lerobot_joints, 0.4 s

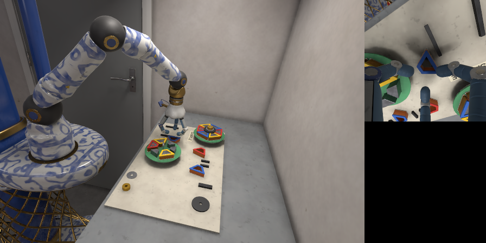R joints -9 38 36 99 -27 53 24, 446 280 61, -1 -1 -100, 84 54 -1, 42, tips 0 -29 133, 25 14 132, -25 15 133. Torso joints 525. Base. Camera 624 -524 561, -15 87 -47, 97 21 8
{"j1.pos": -9.5, "j2.pos": 37.8, "j3.pos": 36.2, "j4.pos": 98.8, "j5.pos": -27.0, "j6.pos": 53.2, "j7.pos": 24.4, "grip.pos": 29, "thumb_x.pos": 0.0, "thumb_y.pos": -29.2, "thumb_z.pos": 132.5, "index_x.pos": 24.7, "index_y.pos": 14.1, "index_z.pos": 132.5, "middle_x.pos": -25.2, "middle_y.pos": 14.7, "middle_z.pos": 133.1, "t1.pos": 525.4, "forward.pos": 0.0, "left.pos": 0.0, "turn_left.pos": 0.0}

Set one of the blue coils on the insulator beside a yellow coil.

{"j1.pos": -10.3, "j2.pos": 39.6, "j3.pos": 35.1, "j4.pos": 99.3, "j5.pos": -28.2, "j6.pos": 50.4, "j7.pos": 24.9, "grip.pos": 29, "thumb_x.pos": 0.0, "thumb_y.pos": -28.5, "thumb_z.pos": 132.5, "index_x.pos": 24.0, "index_y.pos": 13.6, "index_z.pos": 132.4, "middle_x.pos": -24.6, "middle_y.pos": 14.5, "middle_z.pos": 133.0, "t1.pos": 525.4, "forward.pos": -0.1, "left.pos": -0.2, "turn_left.pos": 0.0}
